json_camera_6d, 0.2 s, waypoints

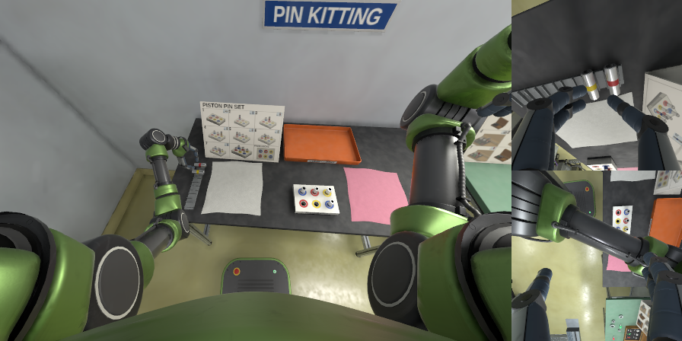R 343 -27 200, 0 54 84, 0 -84 54, 126, tips 0 -75 146, 12 74 147, -12 74 147. L -318 -38 874, 24 60 77, 42 -77 47, 29, tips 0 24 146, 12 -22 147, -12 -23 147. Base. Head 0 57. Camera 1655, 0 -54 -84
{"right": {"position": [0.343, -0.027, 0.200], "rotation": [-1.000, 0.000, -0.001, -0.001, -0.842, 0.539], "gripper": 0.126, "thumb": [0.000, -0.075, 0.146], "index": [0.012, 0.074, 0.147], "middle": [-0.012, 0.074, 0.147]}, "left": {"position": [-0.318, -0.038, 0.874], "rotation": [-0.876, -0.209, 0.435, 0.420, -0.773, 0.475], "gripper": 0.029, "thumb": [0.000, 0.024, 0.146], "index": [0.012, -0.022, 0.147], "middle": [-0.012, -0.023, 0.147]}, "base": [0.000, 0.000, 0.000], "head": [-0.001, 1.000]}

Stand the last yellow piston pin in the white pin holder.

{"right": {"position": [0.343, -0.027, 0.200], "rotation": [-1.000, 0.000, -0.001, -0.001, -0.843, 0.539], "gripper": 0.126, "thumb": [0.000, -0.075, 0.146], "index": [0.012, 0.074, 0.147], "middle": [-0.012, 0.074, 0.147]}, "left": {"position": [-0.342, -0.022, 0.882], "rotation": [-0.878, -0.171, 0.447, 0.395, -0.787, 0.474], "gripper": 0.029, "thumb": [0.000, 0.025, 0.145], "index": [0.012, -0.023, 0.147], "middle": [-0.012, -0.023, 0.147]}, "base": [0.000, 0.000, 0.000], "head": [-0.001, 1.000]}
